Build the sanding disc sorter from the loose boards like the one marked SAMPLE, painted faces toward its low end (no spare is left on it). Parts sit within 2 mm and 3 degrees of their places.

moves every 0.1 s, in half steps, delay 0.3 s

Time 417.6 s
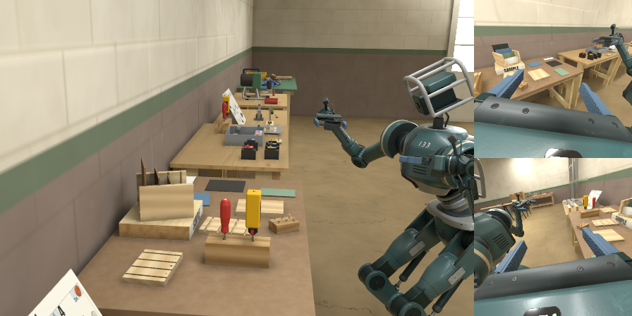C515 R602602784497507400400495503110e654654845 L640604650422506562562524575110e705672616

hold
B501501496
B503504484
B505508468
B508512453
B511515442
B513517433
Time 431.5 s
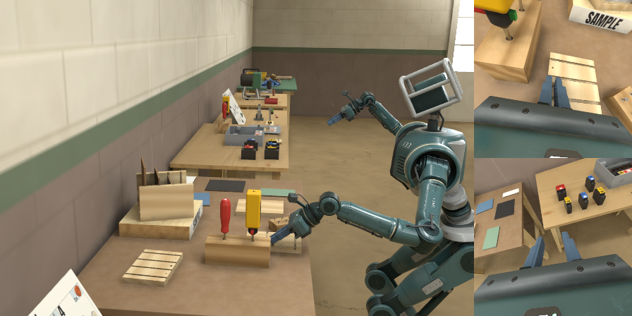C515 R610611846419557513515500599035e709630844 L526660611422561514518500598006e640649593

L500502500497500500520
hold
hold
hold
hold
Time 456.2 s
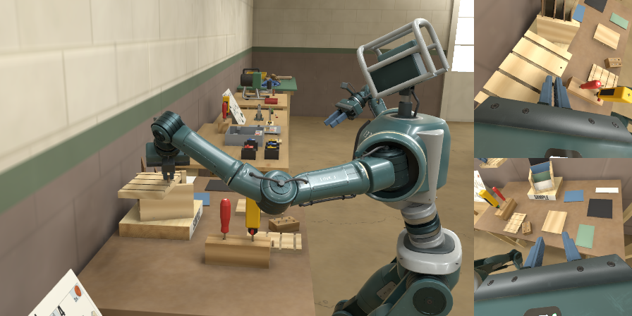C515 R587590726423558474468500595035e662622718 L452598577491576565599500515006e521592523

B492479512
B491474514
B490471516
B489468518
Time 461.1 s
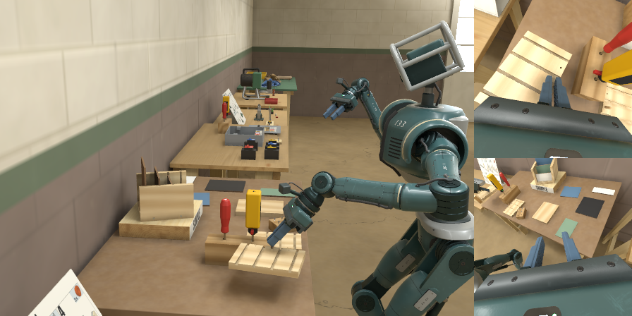C515 R594590767431558456446500584035e669622778 L521642561434575498497500600006e622595524

L501542499
L501534499
L500520500
L500510500
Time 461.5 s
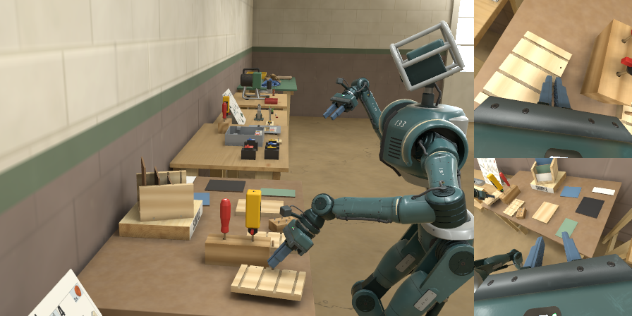C515 R594590767431558456446500584035e669622778 L522657560434575496494500600006e622600525

hold
hold
hold
L500500500500500500520
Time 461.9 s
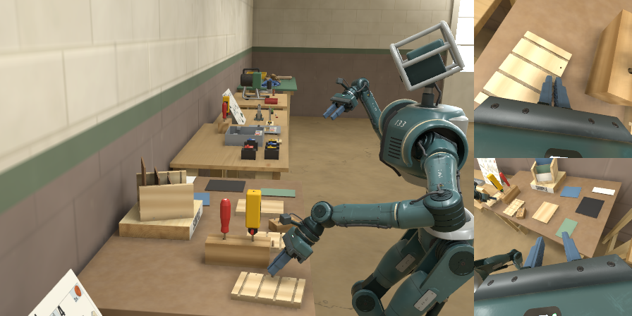C515 R594590767431558456446500584035e669622778 L522661560434575496494500600006e622602525

hold
hold
hold
hold
hold
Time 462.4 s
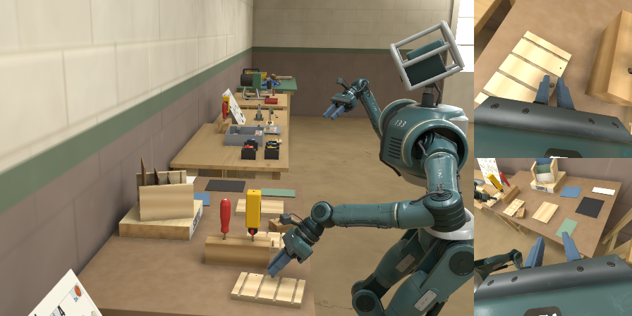C515 R594590767431558456446500584035e669622778 L522661560434575496494500600019e622602525

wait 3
L500498500
L503484500
L503462500501498499500
L507440501
L514426503
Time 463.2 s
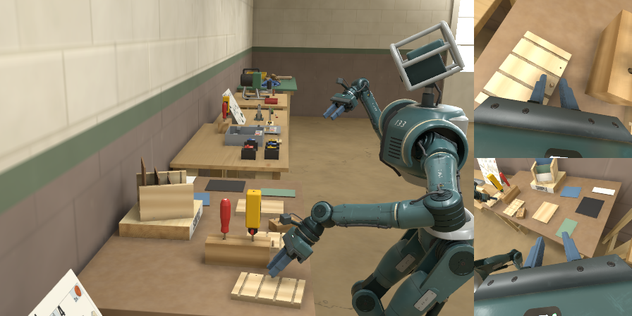C515 R594590767431558456446500584035e669622778 L522661560434575496494500600026e622602525

L524414501
L531410503
L528422503
L520440503
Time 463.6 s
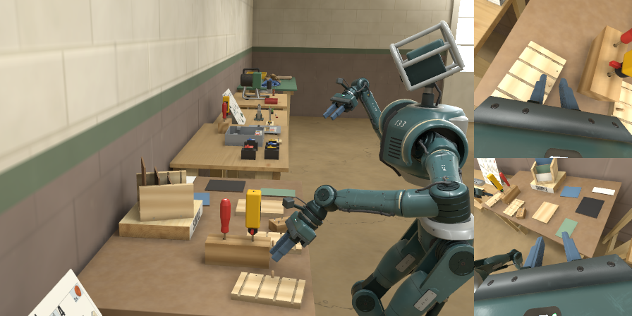C515 R594590767431558456446500584035e669622778 L524647561434575495493500600026e623597524

L513464501
hold
hold
hold
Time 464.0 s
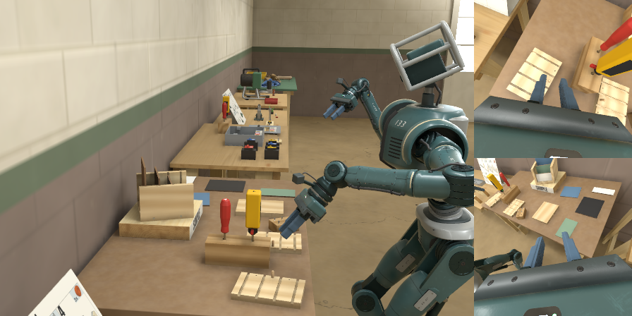C515 R594590767431558456446500584035e669622778 L530632561434575495493500600026e628586522

hold
L500500500
B500503502
B501507506
B501513510
B501518515
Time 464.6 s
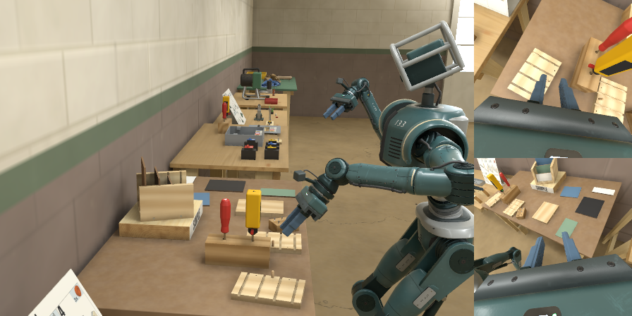C515 R594590767431558456446500584035e669622778 L530631561435575495493500600026e629585521

B501522518
B501526522
B501530525
B501532527
